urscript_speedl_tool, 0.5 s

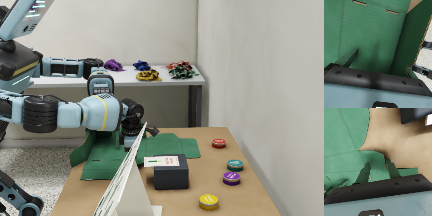R -112 556 1228, 0 98 21, 1 21 -98, 45. L -250 566 1398, 2 96 -28, -100 2 -1, 108. Base. Camera 582, 0 28 96, 100 1 0

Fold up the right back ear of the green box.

speedl(in_tool([0.001, -0.125, -0.061, 0.28, 0.00, 0.00]), a=5) # right
rq_move(150) # right
speedl(in_tool([0.000, 0.000, 0.000, 0.00, 0.00, 0.00]), a=5) # left
rq_move(0) # left
set_base([0.000, 0.000, -0.002])
